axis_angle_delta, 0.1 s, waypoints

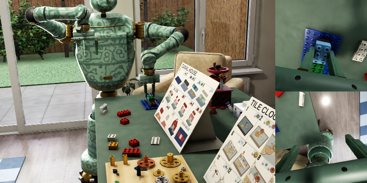R 450 -119 300, 0 0 -100, 0 -100 0, 110. L 486 219 48, 1 0 -100, -4 100 0, 30. Base. Camera 2179 -53 560, -95 12 -27, 13 99 -4

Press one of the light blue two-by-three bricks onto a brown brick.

right position: 0.0 0.0 0.0
left position: 0.0 -0.1 -0.1; rotation: 0.47 0.77 -0.44 0.9; gripper: 0.0
base: 0.0 0.0 0.0
